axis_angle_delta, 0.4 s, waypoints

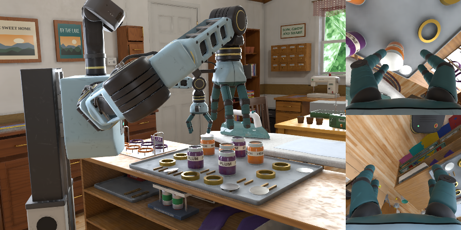R 368 -331 315, 0 0 -100, 0 100 0, 112, tips 19 -66 131, 19 66 131, -19 66 131, -19 -66 131. L 490 487 134, 1 1 -100, -93 35 0, 67, tips 19 42 131, 19 -42 131, -19 -42 131, -19 42 131. Base. Camera 112 -1116 445, 15 98 -14, 99 -16 -4

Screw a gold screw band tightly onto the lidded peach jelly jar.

right position: -0.1 0.0 0.0; rotation: -0.29 -0.96 -0.05 0.2; thumb: 0.0 0.0 0.0; index: 0.0 0.0 0.0; middle: 0.0 0.0 0.0; ring: 0.0 0.0 0.0
left position: -8.3 -1.5 -2.5; rotation: -0.01 0.00 1.00 54.1; gripper: 6.7; thumb: 0.0 0.1 0.0; index: 0.0 -0.1 -0.1; middle: 0.0 -0.1 0.0; ring: 0.0 0.0 0.0
base: 0.0 0.0 0.0
